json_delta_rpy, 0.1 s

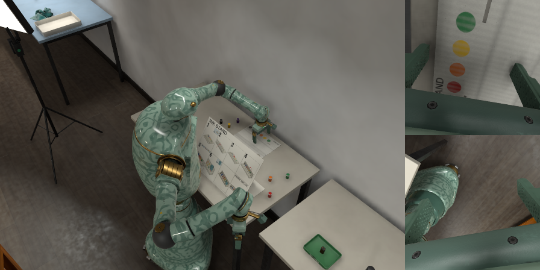R 352 -448 323, 0 0 -100, 0 -100 0, 110. L 486 401 19, 9 6 -99, -72 -69 -11, 106. Base. Camera 322 -1167 1541, -9 71 -70, 99 10 -3

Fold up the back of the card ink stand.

{"left": {"position": {"x": 0.4, "y": 0.3, "z": -0.3}, "rotation": {"roll": -0.2, "pitch": 0.1, "yaw": -0.1}}}
